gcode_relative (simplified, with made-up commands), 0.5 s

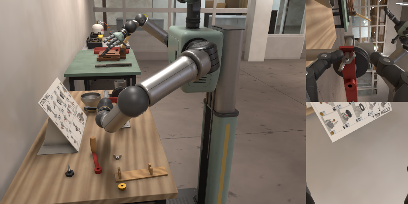R 460 -406 416, 68 52 -51, -24 82 52, 126, tips 0 -86 138, 23 83 141, 0 84 141, -23 84 141. L 461 -98 217, -1 -100 2, -12 2 99, 38, tips 0 28 145, 23 -101 131, 0 -28 146, -23 -100 132. Base. Camera 406 1207 696, -13 -92 -36, -99 14 1

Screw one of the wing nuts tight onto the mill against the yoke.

T1 G91 G1 X0.3 Y-0.1 Z-0.2
T2 G91 G1 X0.8 Y0.5 Z21.1 A-0.9 B44.5 C0.0 S38.3
